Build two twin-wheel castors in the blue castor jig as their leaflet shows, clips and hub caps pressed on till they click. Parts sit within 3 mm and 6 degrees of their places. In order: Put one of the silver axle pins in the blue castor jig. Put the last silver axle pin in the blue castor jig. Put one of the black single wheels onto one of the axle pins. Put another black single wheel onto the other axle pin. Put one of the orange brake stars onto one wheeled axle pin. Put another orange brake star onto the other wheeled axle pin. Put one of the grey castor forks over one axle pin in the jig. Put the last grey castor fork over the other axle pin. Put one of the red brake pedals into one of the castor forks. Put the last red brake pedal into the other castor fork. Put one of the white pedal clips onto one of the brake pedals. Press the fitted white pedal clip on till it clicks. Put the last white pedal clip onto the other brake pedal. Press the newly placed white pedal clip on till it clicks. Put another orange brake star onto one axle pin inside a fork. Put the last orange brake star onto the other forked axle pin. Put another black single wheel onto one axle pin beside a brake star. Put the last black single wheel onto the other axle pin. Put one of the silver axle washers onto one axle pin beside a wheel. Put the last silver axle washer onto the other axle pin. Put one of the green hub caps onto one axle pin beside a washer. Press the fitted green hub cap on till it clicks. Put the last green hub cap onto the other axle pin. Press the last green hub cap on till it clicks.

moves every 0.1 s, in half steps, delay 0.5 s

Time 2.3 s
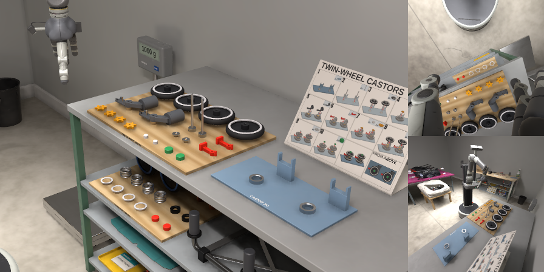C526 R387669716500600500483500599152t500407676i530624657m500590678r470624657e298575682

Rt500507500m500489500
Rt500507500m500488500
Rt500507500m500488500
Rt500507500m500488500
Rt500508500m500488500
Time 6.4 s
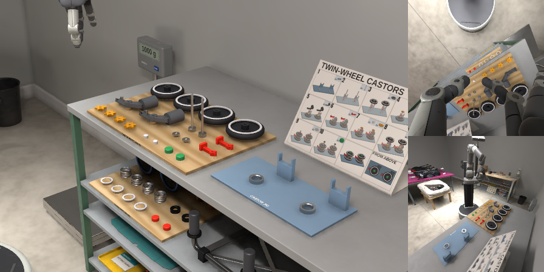C526 R406638695500600500500500600026t500474676i530625657m500523678r470625657e311543677

B546496422
B547496419
B547496420
B547496421
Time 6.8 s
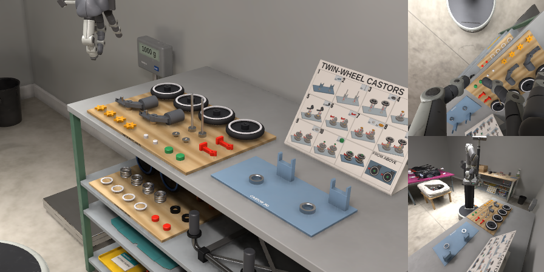C526 R425638665500600500521500598026t500474676i530625657m500523678r470625657e327543667

B547496421
B546496422
B544496425
B542497429
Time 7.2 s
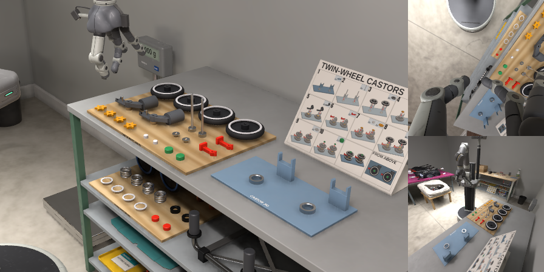C526 R437638631500600500541500591026t500474676i530625657m500523678r470625657e344544652

B540497433
B538497436
B534497442
B531498449
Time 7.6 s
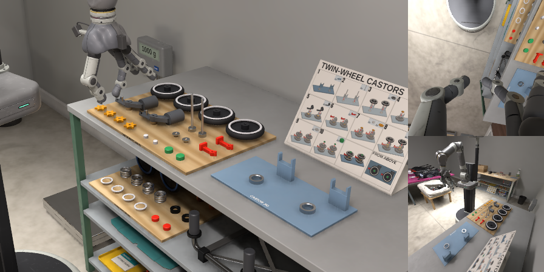C526 R442638588500600500562500578026t500474676i530625657m500523678r470625657e357544632

B527498457
R500498503 B522498462
B518499469
B514499477
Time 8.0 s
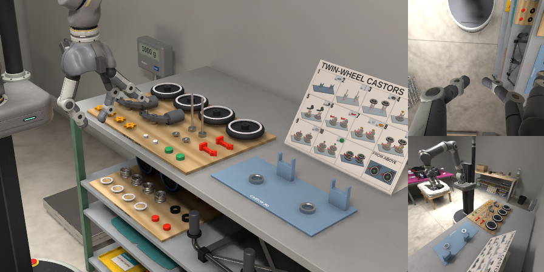C526 R437638548500600500579500561026t500474676i530625657m500523678r470625657e364544612

B509499484
R503500502 B504499491
B502499498
B502499504
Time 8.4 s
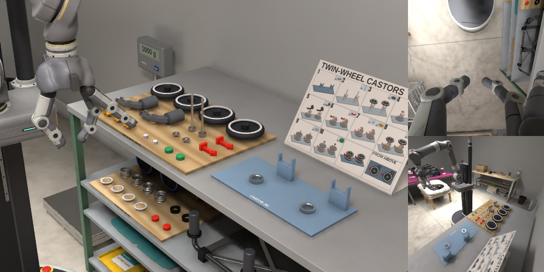C526 R430638526500600500586500550026t500474676i530625657m500523678r470625657e366544599

B504499513
B507499522
B509499531
R502500501 B511499539
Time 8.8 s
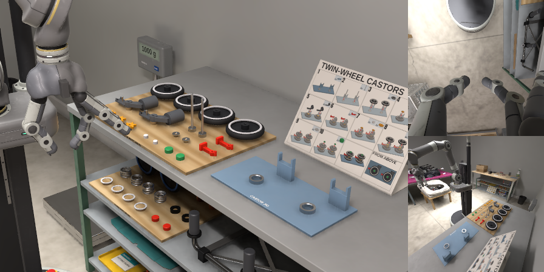C526 R429638520500600500588500547026t500474676i530625657m500523678r470625657e367544594

B514500546
B516500553
B518500560
B519500567
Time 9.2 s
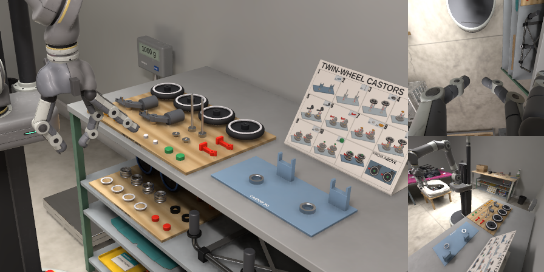C526 R434638522500600500586500551026t500474676i530625657m500523678r470625657e369544593

R502500501 B521501574
B522501579
R501500501 B524501582
B525502586
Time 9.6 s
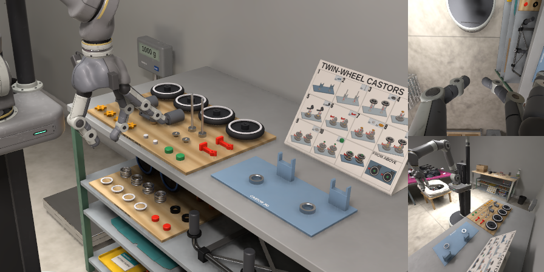C526 R448638529500600500580500560026t500474676i530625657m500523678r470625657e376543591

B526502591
B526502591
B526503592
B526503593
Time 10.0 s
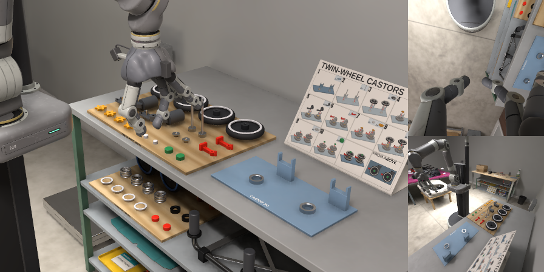C526 R471638543500600500567500574026t500474676i530625657m500523678r470625657e388544591

B527503591
B527503588
R500500500 B526503587
B525503584
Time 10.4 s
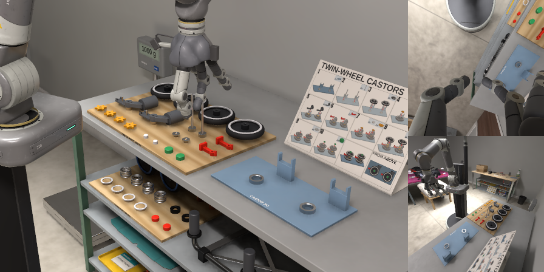C526 R496638570500600500544500590026t500474676i530625657m500523678r470625657e402544593

B525503580
B524503575
R500500498 B522503570
B520503564
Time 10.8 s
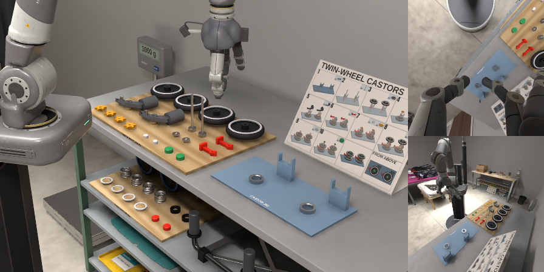C526 R513638601500600500520500598026t500474676i530625657m500523678r470625657e416544599

B518502557
R500500498 B517502550
B515502545
B513502539
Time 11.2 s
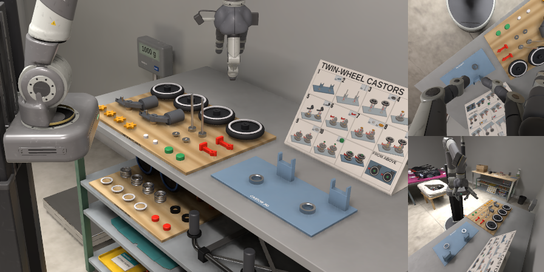C526 R520638633500600500496500600026t500474676i530625657m500523678r470625657e427544608

B510502533
B508502526
R501500498 B506502518
B504501511
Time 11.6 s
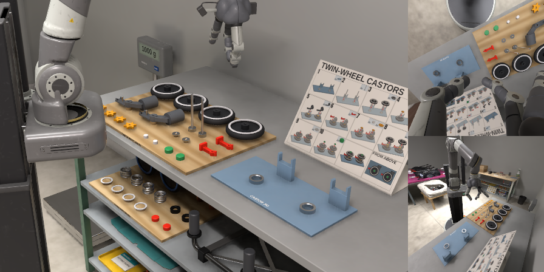C526 R521638657500600500479500598026t500474676i530625657m500523678r470625657e433544616

R501500496
hold
hold
hold
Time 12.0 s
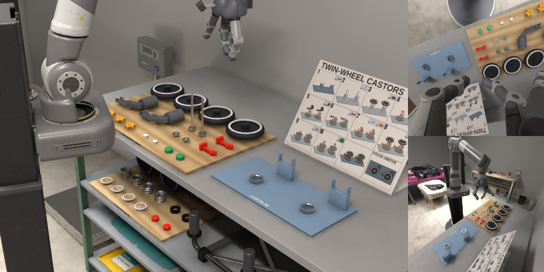C526 R520638670500600500469500595026t500474676i530625657m500523678r470625657e437544622

hold
B500500500 E498509
E494532
E488562
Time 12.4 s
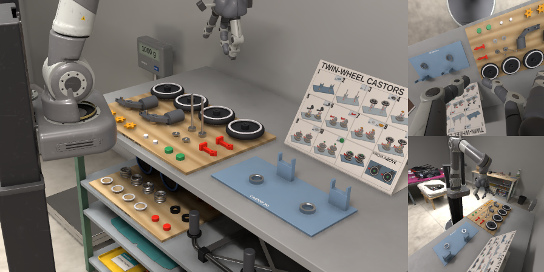C526 R520638671500600500468500595026t500474676i530625657m500523678r470625657e438544623

E483585
E482589
E486571
hold
hold
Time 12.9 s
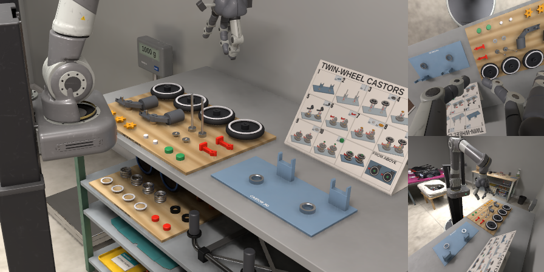C526 R520638671500600500468500595026t500474676i530625657m500523678r470625657e437543623

hold
hold
hold
hold
